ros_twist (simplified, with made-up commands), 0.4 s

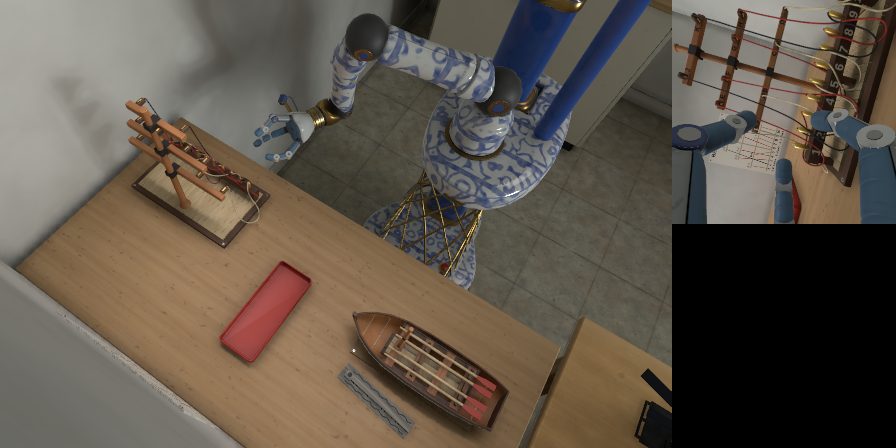R 385 -461 128, 92 -39 0, 10 23 -97, 59, tips 0 -38 147, 32 19 147, -32 19 147. Base. Camera 964 77 1152, -42 -21 -88, -54 84 6

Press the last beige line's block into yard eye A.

twist: {linear: {x: -0.018, y: -0.019, z: -0.024}, angular: {x: 0.11, y: -0.05, z: -0.21}}
gripper: {position: 0.059}
thumb: {thumb_x: 0.000, thumb_y: 0.000, thumb_z: 0.000}
index: {index_x: 0.000, index_y: 0.000, index_z: 0.000}
middle: {middle_x: 0.000, middle_y: 0.000, middle_z: 0.000}
cmd_vel: {linear: {x: 0.000, y: 0.000}, angular: {z: 0.000}}
